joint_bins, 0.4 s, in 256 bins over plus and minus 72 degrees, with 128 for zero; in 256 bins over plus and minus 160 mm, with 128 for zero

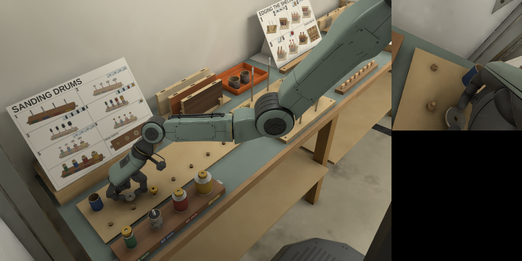R joints -40 29 59 19 -53 -31, 556 492 18, 1 3 -100, 43 90 3, 16, tips 22 32 129, 23 80 130, 8 53 78, -13 50 69. Torso joints 766. Base. Camera -126 736 815, 60 -49 -63, -68 -72 -9

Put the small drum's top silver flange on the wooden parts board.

128 127 133 127 124 130 25 128 128 128 128 128 128 128 128 128 128 128 128 128 128 128 128
